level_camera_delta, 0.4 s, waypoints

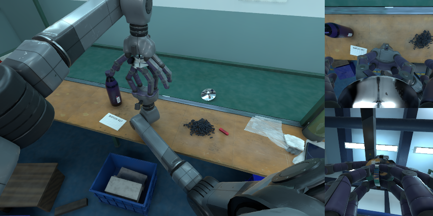R -84 299 544, -9 -100 3, 92 -9 -38, 2, tips 21 -14 175, 22 7 171, -22 8 170, -22 -12 172. L -89 365 548, -6 100 -3, 95 5 -30, 151, tips 22 115 156, 22 -116 159, -22 -116 159, -22 116 159. Camera 638, 0 69 72, 100 0 0

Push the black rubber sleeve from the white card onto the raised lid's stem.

R498481496502500501498t501507498i500495500m500497501r500509499 L496520502510500497500t500500500i500500500m500499500r500500500
